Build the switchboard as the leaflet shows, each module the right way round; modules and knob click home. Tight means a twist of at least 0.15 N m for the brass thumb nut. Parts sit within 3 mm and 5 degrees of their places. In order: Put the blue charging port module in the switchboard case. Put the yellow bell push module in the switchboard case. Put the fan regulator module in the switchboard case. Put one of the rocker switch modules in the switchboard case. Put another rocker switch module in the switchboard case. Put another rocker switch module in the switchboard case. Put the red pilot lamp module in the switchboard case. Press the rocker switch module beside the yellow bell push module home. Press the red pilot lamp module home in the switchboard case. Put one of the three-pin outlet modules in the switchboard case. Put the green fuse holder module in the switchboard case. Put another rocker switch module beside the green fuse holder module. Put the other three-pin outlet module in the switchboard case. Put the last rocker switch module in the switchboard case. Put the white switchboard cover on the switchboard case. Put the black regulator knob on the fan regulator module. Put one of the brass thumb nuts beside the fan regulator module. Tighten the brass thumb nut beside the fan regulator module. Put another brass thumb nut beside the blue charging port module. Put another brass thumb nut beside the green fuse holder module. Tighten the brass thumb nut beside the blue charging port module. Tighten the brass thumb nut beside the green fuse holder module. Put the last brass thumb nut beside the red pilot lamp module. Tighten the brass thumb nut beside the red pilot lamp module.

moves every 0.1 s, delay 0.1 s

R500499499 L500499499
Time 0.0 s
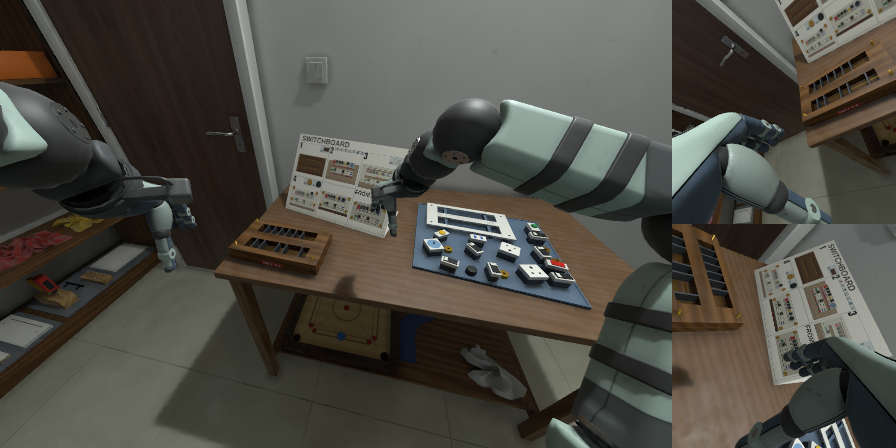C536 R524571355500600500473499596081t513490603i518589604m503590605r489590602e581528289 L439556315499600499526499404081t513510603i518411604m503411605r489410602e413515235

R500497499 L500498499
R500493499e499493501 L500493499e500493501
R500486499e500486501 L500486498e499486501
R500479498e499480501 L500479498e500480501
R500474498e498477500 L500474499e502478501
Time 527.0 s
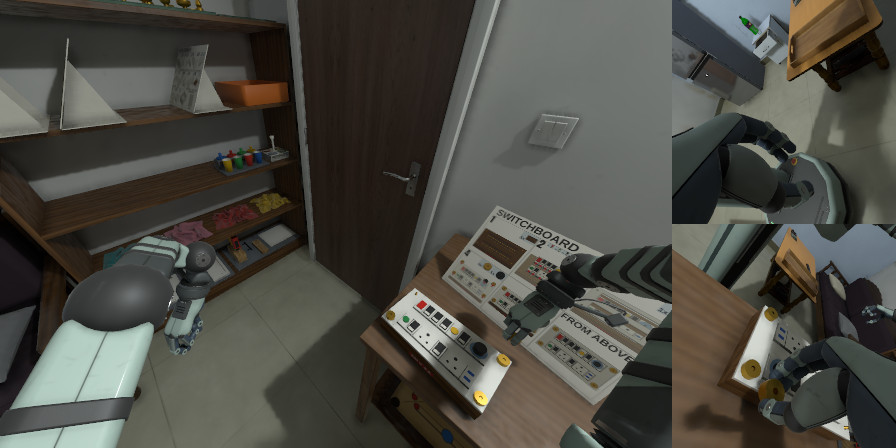C536 R603631321500600500407500463016t512524604i520554606m505553605r492536547e598538283 L412634319500600500524500597031t513483604i519439606m505439605r492466555e437557288

hold
hold
R489498507500503500500
R479498517500507500500
R467499527500511500500
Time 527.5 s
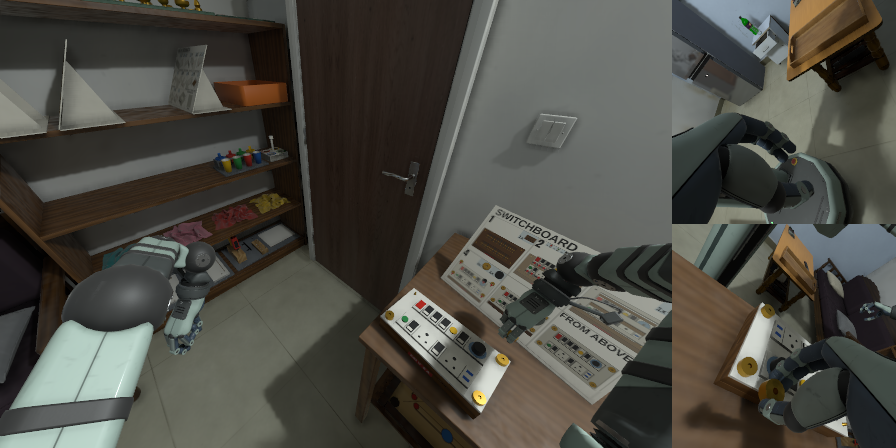C536 R599631324500600500405500468016t512524604i520554606m505553605r492536547e598539283 L411634319500600500524500597031t513483604i519439606m505439605r492466555e436557288

R460499533500513500500
R457499536500514499500
R456499537500514499500
R456499537500514500500
R457499537501515500500
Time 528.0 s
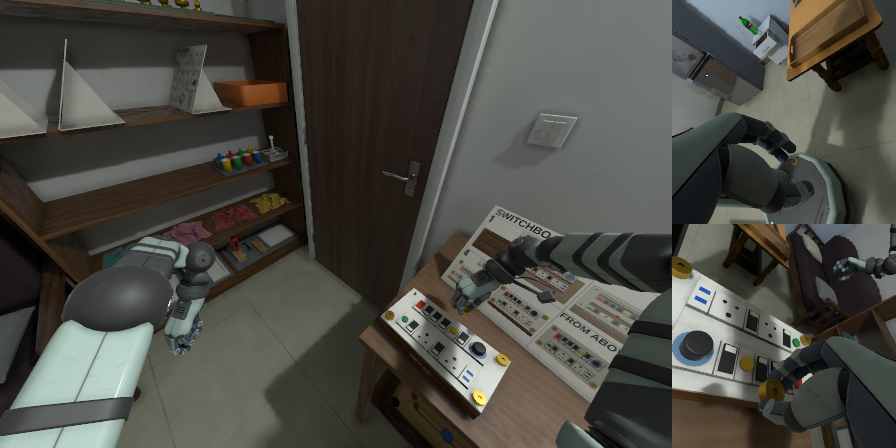C536 R577631343501600499400500492016t512524604i520554606m505553605r492536547e597542288 L411634319500600500524500597031t513483604i519439606m505439605r492466555e436557288

R457500537501515500500
R459502534501514500500
R468508526501510500500
R479513517501507500500
R490510507
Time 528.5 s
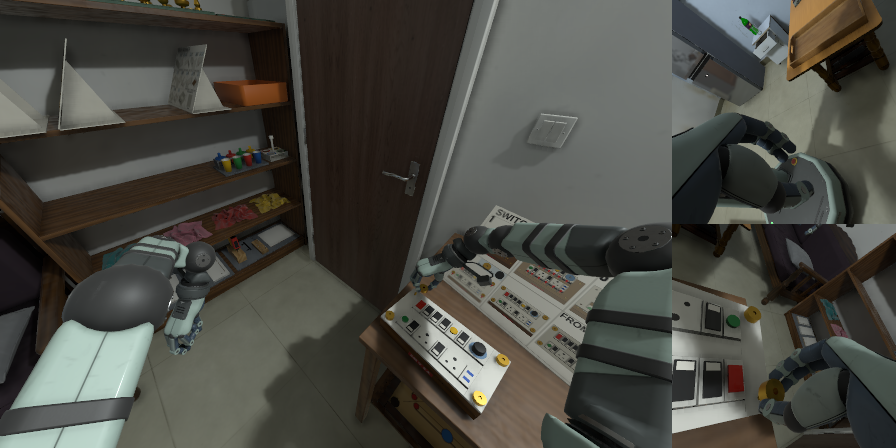C536 R559634359501600500401501513016t512524604i520554606m505553605r492536547e592548297 L412634319500600500524500597031t513483604i519439606m505439605r492466555e437557288

hold
R500499498
hold
R499499499500500500500
hold
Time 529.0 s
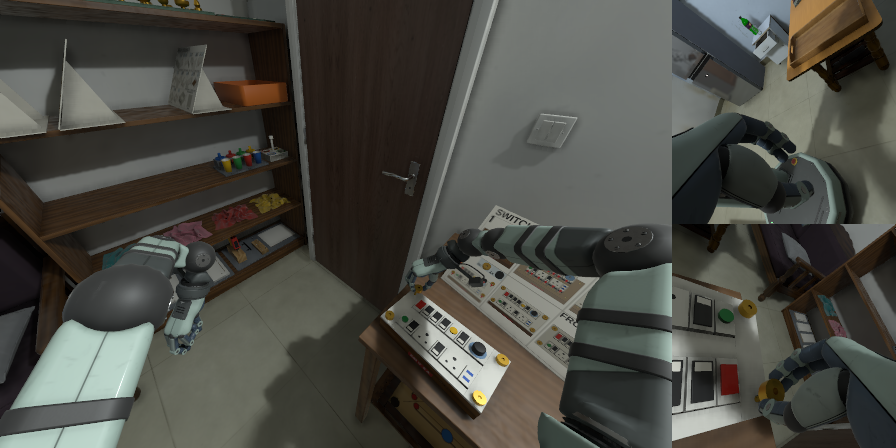C536 R558635359500600500401500514016t512524604i520554606m505553605r492536547e591548298 L411634319500600500524500597031t513483604i519439606m505439605r492466555e437557288

R499501499502500500500
R499504499506500500500
R499507499508500499500
R499507497510500499500e507502495
R499505496508500499500
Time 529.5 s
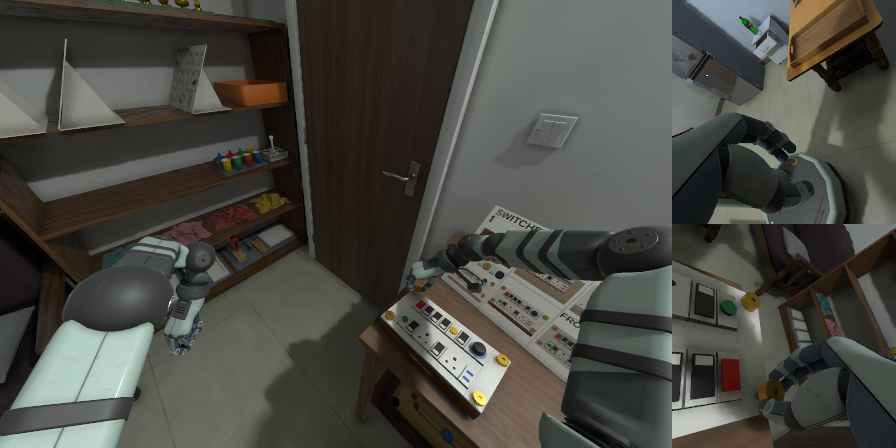C536 R558638360501599510401499514016t512524604i520554606m505553605r492536547e593548297 L411634319500600500524500597031t513483604i519439606m505439605r492466555e437557288

R499504497
R499503498
R499503499
hold
R500499500
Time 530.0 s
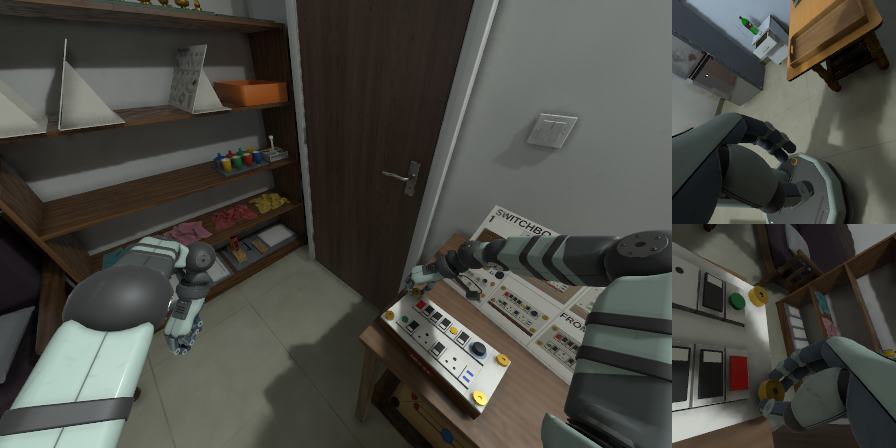C536 R558640359501599514401500514016t512524604i520554606m505553605r492536547e594549296 L411634319500600500524500597031t513483604i519439606m505439605r492466555e437557288

R500499500
R500500501
hold
R500499501499500500500
R500499501496500500500
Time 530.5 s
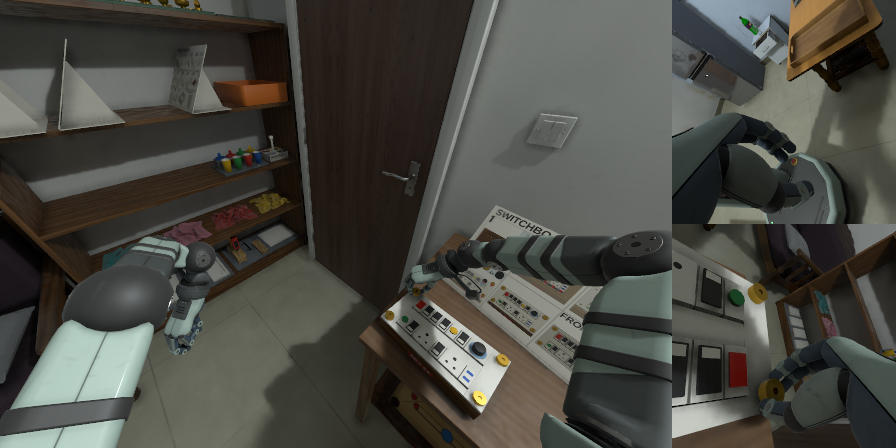C536 R558641360501599513401500514016t512524604i520554606m505553605r492536547e594550297 L411634319500600500524500597031t513483604i519439606m505439605r492466555e437557288

R500500500493500501500
R500500500492500501500
R500501500492500501500
R500501499494500500500
R499501498
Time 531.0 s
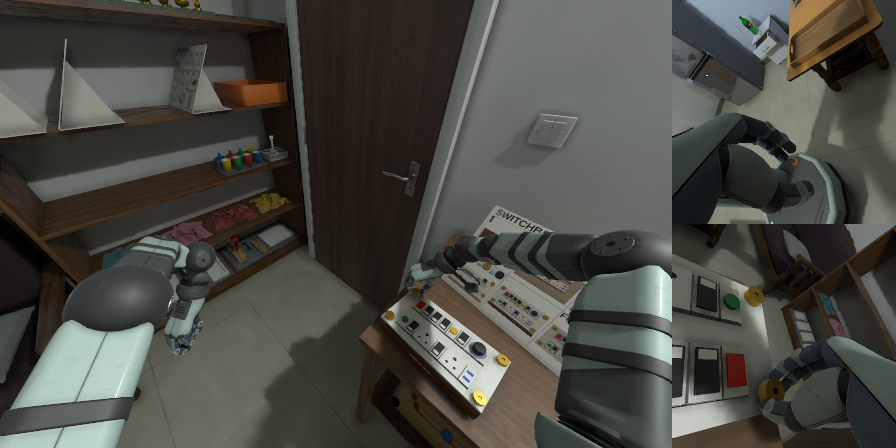C536 R558641360500600500401500514016t512524604i520554606m505553605r492536547e591552301 L412634319500600500524500597031t513483604i519439606m505439605r492466555e437557288

R499500498500512500500
R499500499500534500500
R499500499500551500500
R499499499500557499500e518496479
R499500499500557499500
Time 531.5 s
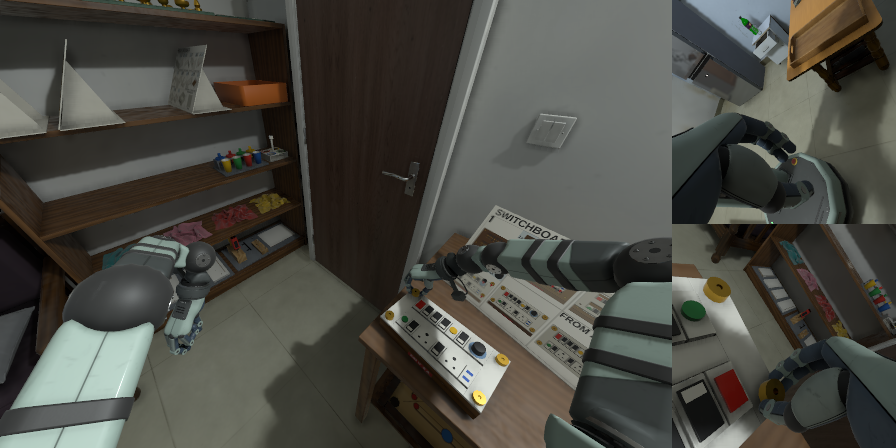C536 R558642361500600499428500570016t511524604i520553606m505553605r492536547e598550293 L411634319500600500524500597031t513483604i519439606m505439605r492466555e436557289

R499500499500557499500
R500500499500555499500
R500500499500553499500e469489523
R500500499500550499500
R501500500500550499500
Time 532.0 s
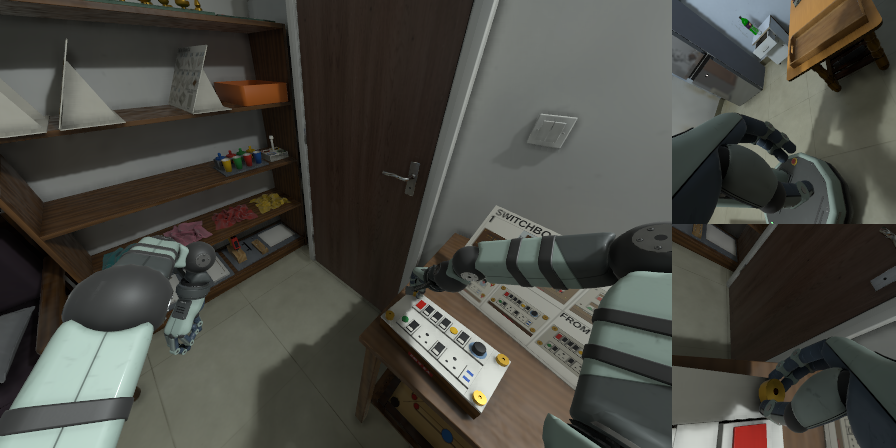C536 R558641361500600500517500599016t511524604i520553606m505553605r492536547e588545299 L412634319500600500524500597031t513483604i519439606m505439605r492466555e437557288

R501499500500550499500
R501499500500553499500t504516495i499490497
R501499500500556500500
R502499499501557500500e445515521
R502499499501558499500e444517517
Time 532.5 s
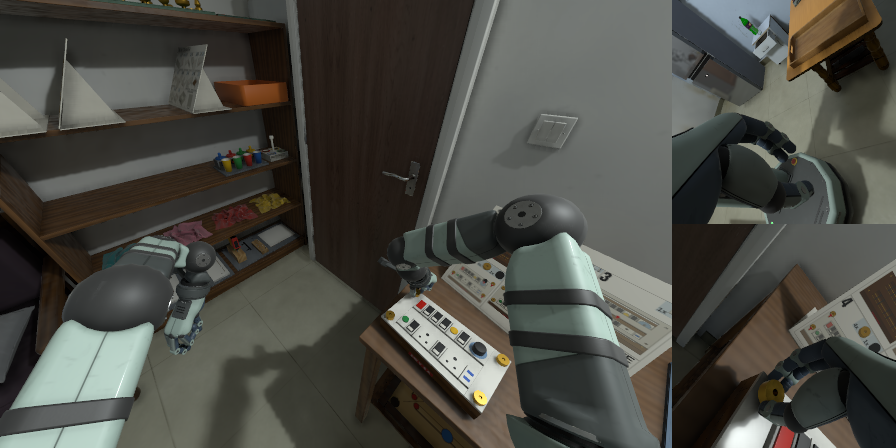C536 R558642361499600500590501543016t511523604i520552605m505552605r492536547e560546312 L412634319500600500524500597031t513483604i519439606m505439605r492466555e437557288

R501499500500558499500e442521513
R501498500500556499500e446526510
R501498501500536500500
R501498501501515501500t505519494i499492497
R501498500501503501500
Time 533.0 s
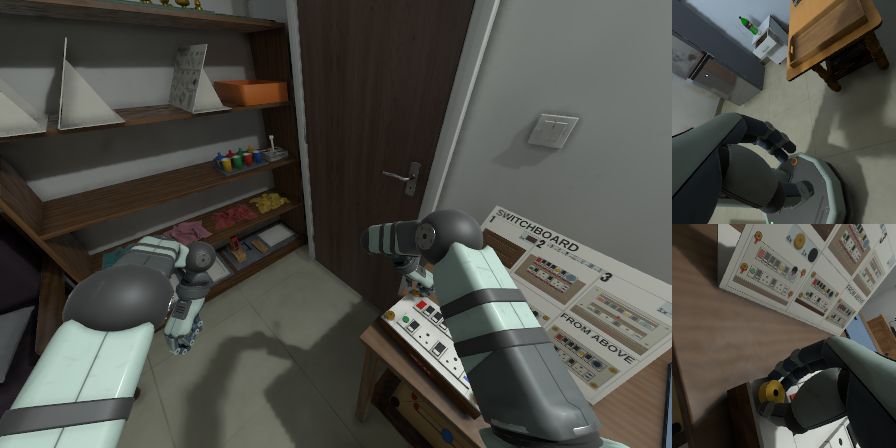C536 R559642360500600500596500470016t510523604i520552605m505552605r492536547e540555316 L412634318500600500524500597031t513483604i519439606m505439605r492466555e437557288

hold
Rt505515496i498493498m500495498
R500498502t501505499i499497499m500498499
R499498502500497500500t500499500i499500500m499500500
R499498501500477501500t500499500i501500500m500500499e503483494
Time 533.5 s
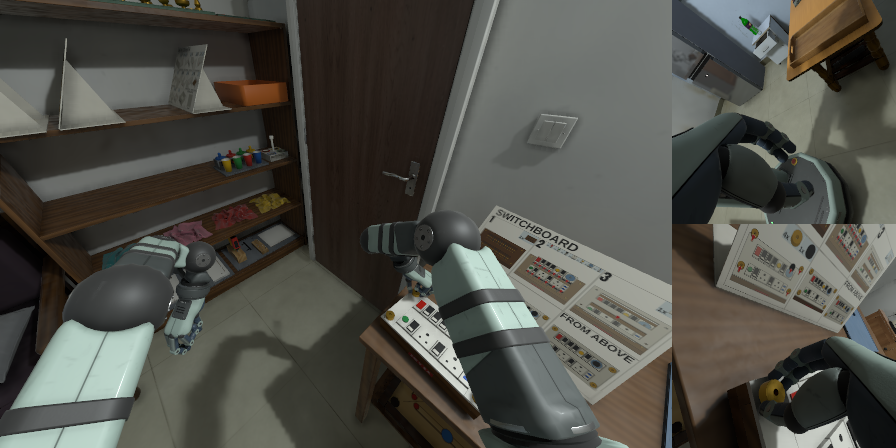C536 R558642361501600500596499471018t510523604i520554606m504554605r492536547e539555316 L412634319500600500524500597031t513483604i519439606m505439605r492466555e437557288

R500499501500454501500t500499500i500500499m500500499
R500499499500441502500t500499500m501500500
R500499498500438502500t500497500i500503500m500502500
R500499498500437501500t501493500i500508500m500507500r500499502
R500499498500439501500t502494500m500507500r500499504
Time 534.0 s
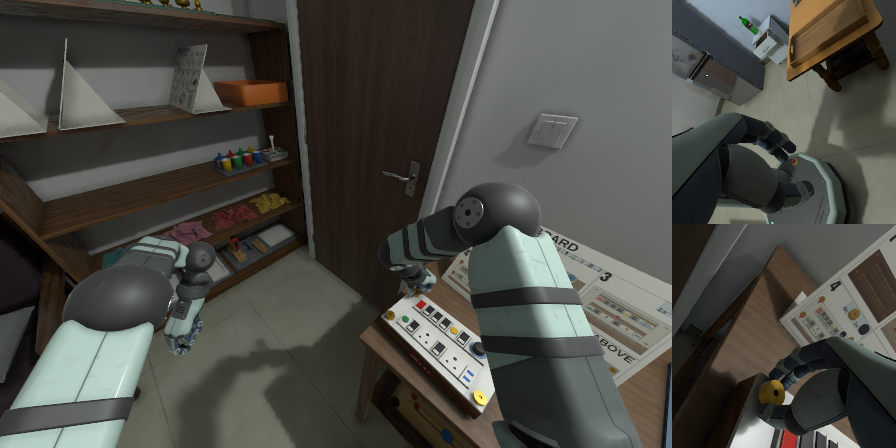C536 R558642361500600499577500564025t510519604i521556605m504557605r492536547e552538308 L412634319500600500524500597031t513483604i519439606m505439605r492466555e437557288

R500497499500442501500t502497500m501505500r500498506
R500494499501446501500t501501500r500499505
R501494499501448501500t501502500i499500500r500499505
R500496499501447501500
R500498500500446501500
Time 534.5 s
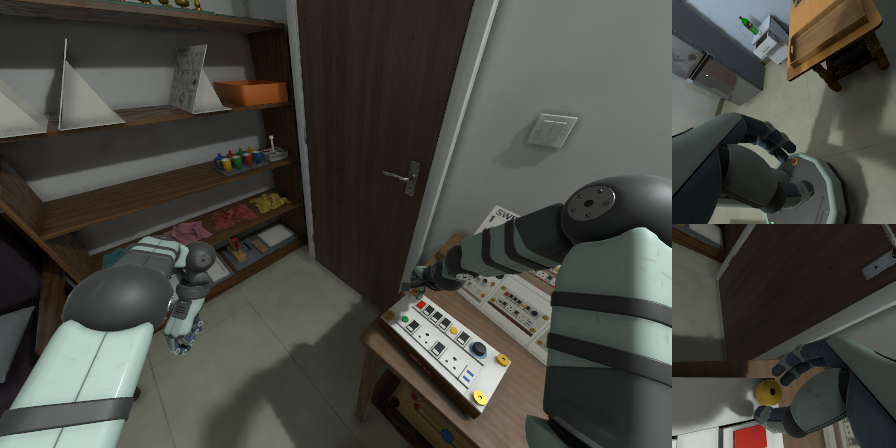C536 R558640361500600499490501599031t512517604i520561605m505562605r492533555e578534298 L412634319500600500524500597031t513483604i519439606m505439605r492466555e437557288

R500499500500443500500
R500499500501440500500
R500502499501437501500
R500504499501437501500t500502500i500499500m500498500
R500503498500438500500t500505500i500496500m500495500
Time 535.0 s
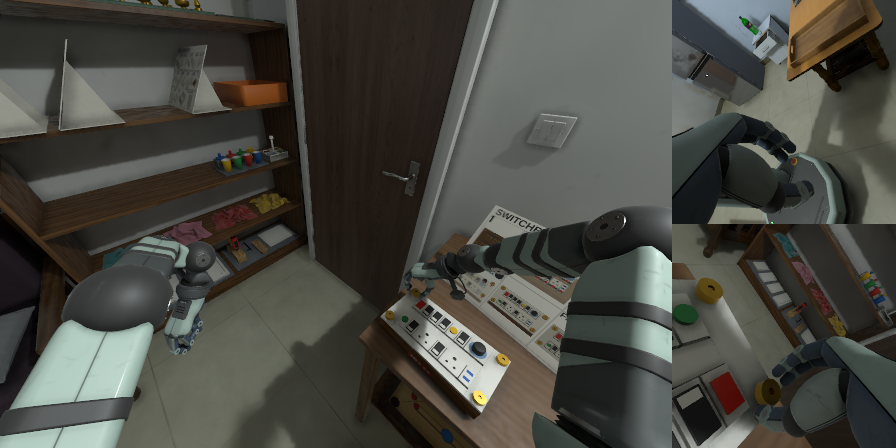C536 R558641361500600500407500538031t512518604i520561605m505561605r492533555e585546302 L411634319500600500524500597031t513483604i519439606m505439605r492466555e436557288

R500500498500443500500
R500499497500465500500t500504500i500496500m500495500
R500499497500488500500t500504500i500496500m500495500
R500498497t500504500i500501500m500495500
R500498498500506500500t500504500m500501500
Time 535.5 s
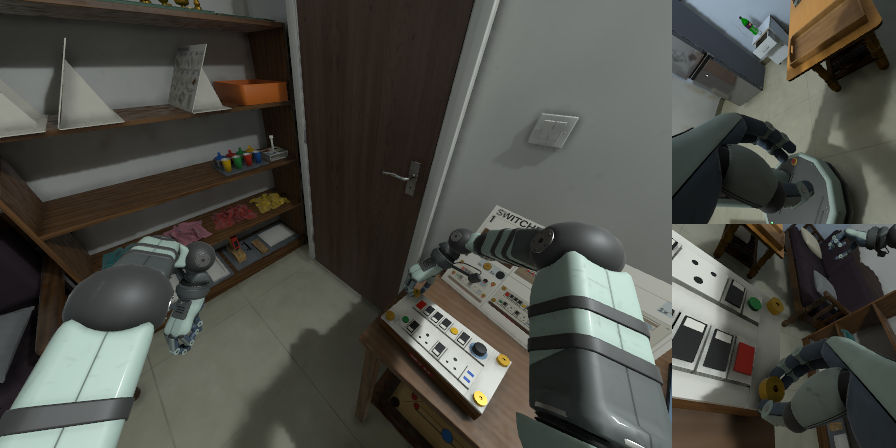C536 R559641361500600500401500485020t513524604i520557605m505555606r492533555e581555308 L412634318500600500524500597031t513483604i519439606m505439605r492466555e437557288

R500499498499528500500t500504500m500501499
R499499498499550500500t500504499i500496500m500496499e513473479
R498499498500561500500t501510497i500493499m500492498r500500498
R498499497500563499500t503516495i499490498m499489497
R498499498500563499500t504517494r500500497 L499500498
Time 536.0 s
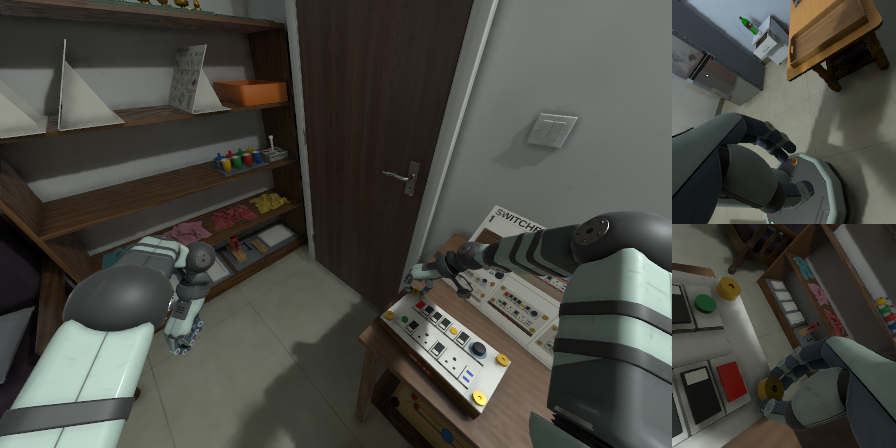C536 R558642361500600499421500561017t511525604i520556605m505554606r492534554e586543299 L411634319500600500524500597031t513483604i519439606m505439605r492466555e436557288

R498499498500562499500t504518494i499492498e490481493
R498499499500557499500r500500498
R498499499500553499500r500500498
R498499500500553499500
R498499500500553499500r500500498
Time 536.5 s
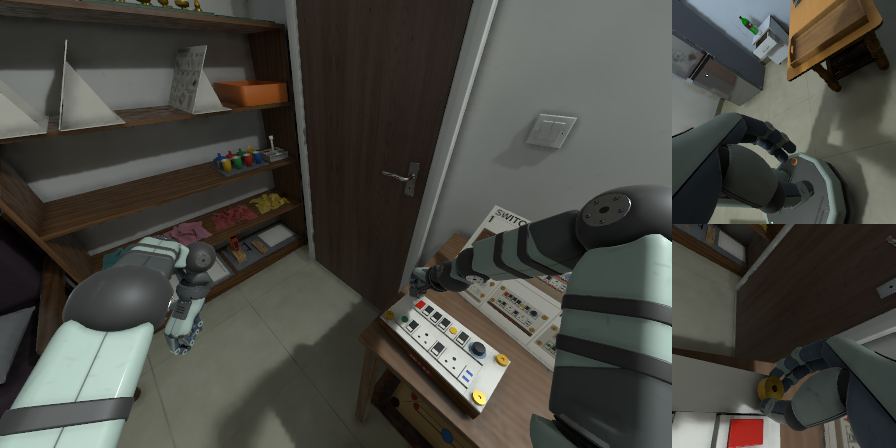C536 R558642361500600499512501599016t511526604i520555605m504553605r492534551e573535301 L411634319500600500524500597031t513483604i519439606m505439605r492466555e436557288

R498499501501553499500
R498499502501557499500t504517494r500500498
R498498502501561499500
R498498503501564499500
R498498503501563499500t505518494r500501499
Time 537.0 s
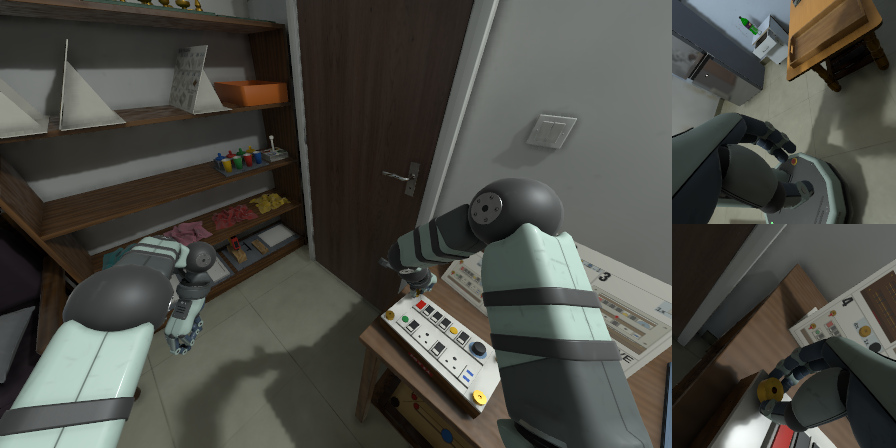C536 R558642361499600499591501541016t510524604i520554605m504552605r492534549e548541311 L412634319500600500524500597031t513483604i519439606m505439605r492466555e437557289

R499498503501561499500
R499498503501553499500t505512497i499497499m501495498
R498498502501532499500t501503500i500499500m500499500r500499500
Rt500499500i500501500m500499500
Rm500499499
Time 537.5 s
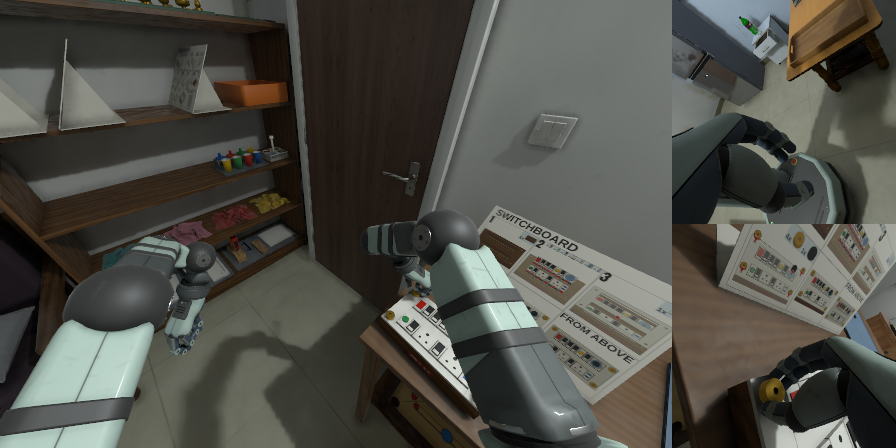C536 R558642361501600500596499470018t508524604i520555605m504555606r492534548e539555316 L412634319500600500524500597031t513483604i519439606m505439605r492466555e437557288

Rt502498500m500499499
R499499500500500501500i500501500m500500499
Rt501496500i500504500m500502499
Rt501495500i500506500m500506499r500500503
Rt502496500m501506499r500500504
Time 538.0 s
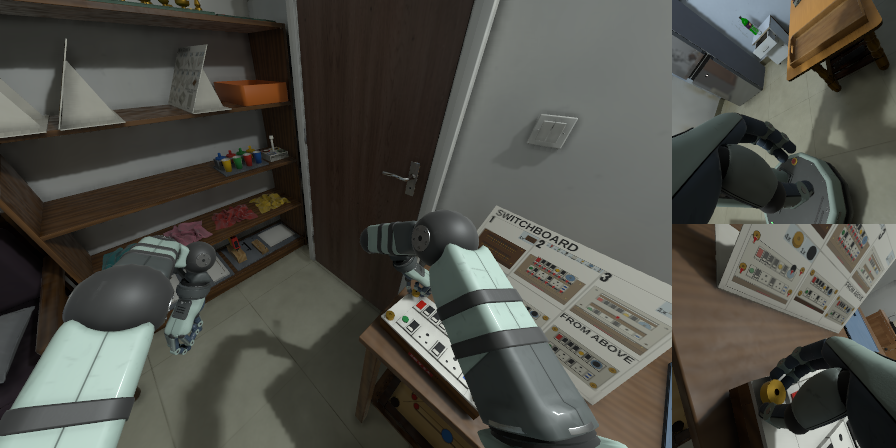C536 R558642361500600500596500470026t510520604i520558605m504558605r492533549e539555316 L412634319500600500524500597031t513483604i519439606m505439605r492466555e437557288

Rr500500506
Rt502499500m501501500
hold
Rm500499500r500501502
Rm500499500
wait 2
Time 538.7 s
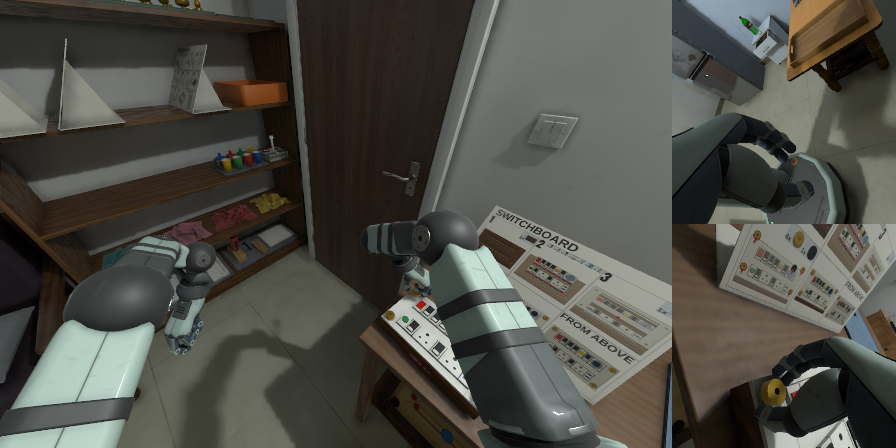C536 R558642361500600500596500470031t512517604i520561605m505561605r492534556e539555316 L412634319500600500524500597031t513483604i519439606m505439605r492466555e437557288

hold
hold
R501500498
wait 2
R500499497500476500500
R500500497500452500500
R499499496501441500500
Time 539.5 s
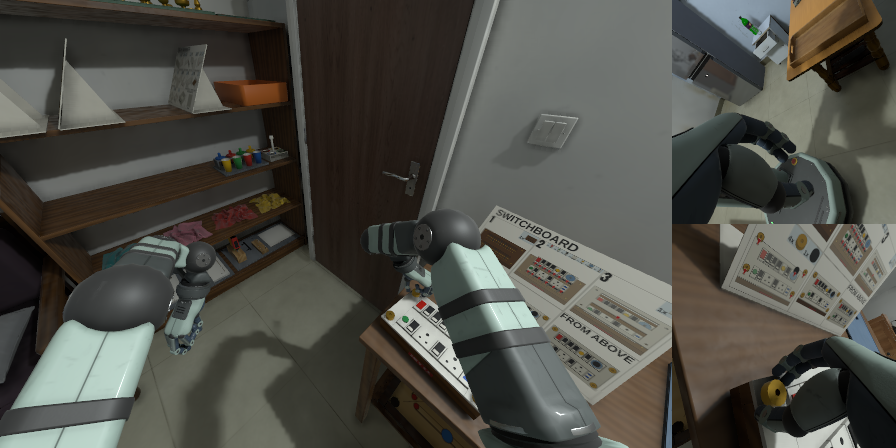C536 R558642360500600499600500493031t512517604i520561605m505561605r492534556e543547313 L412634318500600500524500597031t513483604i519439606m505439605r492466555e437557288

R500499496501440501500
R500499498500439501500
R500500498500439501500
R500498499500442501500e554488481
R501495499501447501500
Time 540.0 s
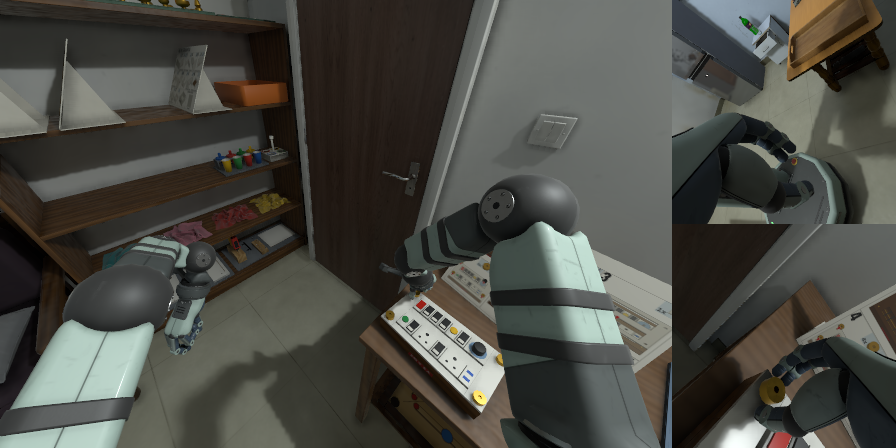C536 R558642360500600499552501586031t512517604i520561605m505561605r492534556e563535304 L412634319500600500524500597031t513483604i519439606m505439605r492466555e437557288

R501494499501450501500
R500496499501449500500
R499497500501447500500
R499498500500444500500
R500499499500439501500
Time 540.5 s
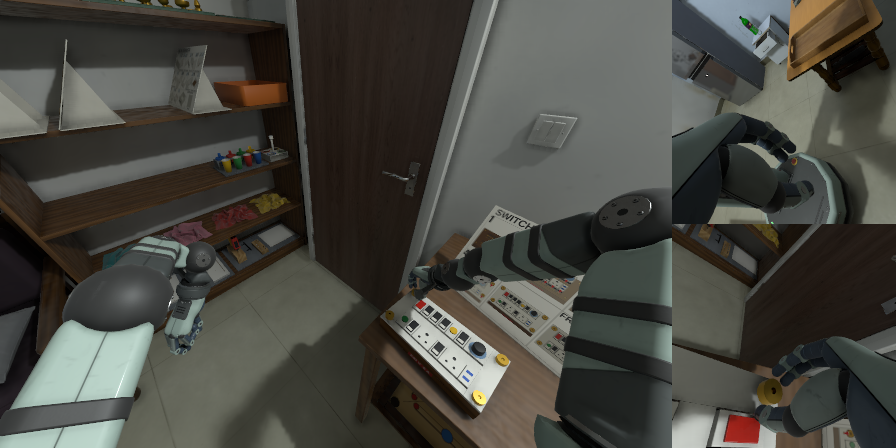C536 R558640360500600500463500593031t512517604i520561605m505561605r492534556e585538296 L412634319500600500524500597031t513483604i519439606m505439605r492466555e436557288

R500502499501437501500
R501504499501437501500t500502500i500499500m500499500
R500502499501437500500t500505500i500496500m500495500
R500500498500442500500
R499499497500462500500t500505500i500496500m500495500
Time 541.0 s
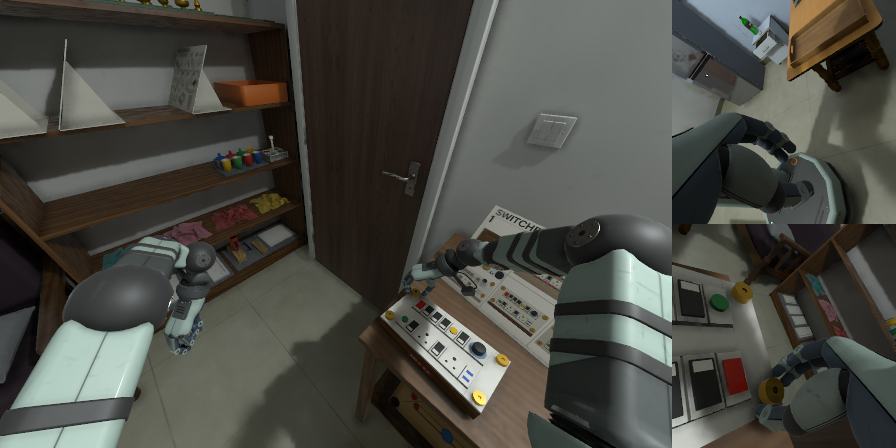C536 R558642361500600500400500508026t512520604i520559605m505559605r492534556e583552307 L411634319500600500524500597031t513483604i519439606m505439605r492466555e436557288

Rt500504500i500496500m500495500
Rt500504500i500496500m500501500
R500498497500505500500t500502500i500495500m500501500
R500499498499525500500i500499500m500498500
R499499498499548500500t502507498i499498499m500493498r500500499e515476479
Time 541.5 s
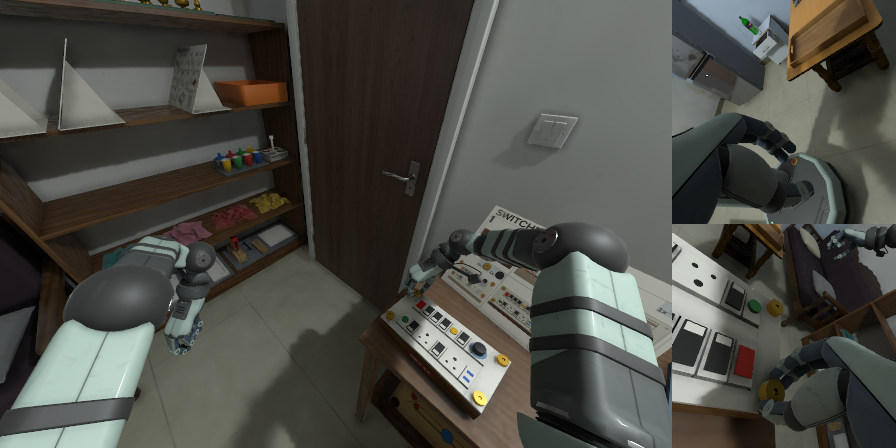C536 R558642360500600500400500491020t512523605i520555606m505557605r492534556e583552306 L412634318500600500524500597031t513483604i519439606m505439605r492466555e437557288

R499499498500560500500t502510497i499496498r500500497
R499499498500562499500t503512497i499495499
R498499498500562499500t503513496i499494498m500494498
R498499498500561499500t503514496i499493498m500493497r500500498
R498499498500558499500t503515495i499492498m500492497r500500498
